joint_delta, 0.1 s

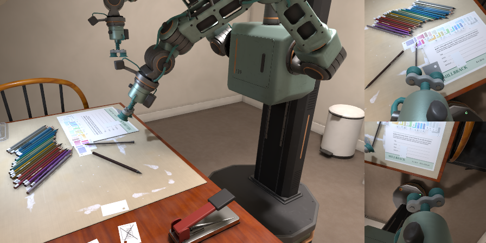R joints 149 16 25 91 34 -56 136, 572 -220 193, 4 13 -99, 47 -88 -10, 40. L joints 132 4 36 94 25 -7 145, 656 53 74, 52 -18 -84, -57 -80 -18, 0. Torso joints 463. Camera 894 777 381, -47 -79 -40, -86 51 0

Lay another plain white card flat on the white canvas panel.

L462440507386532359497500
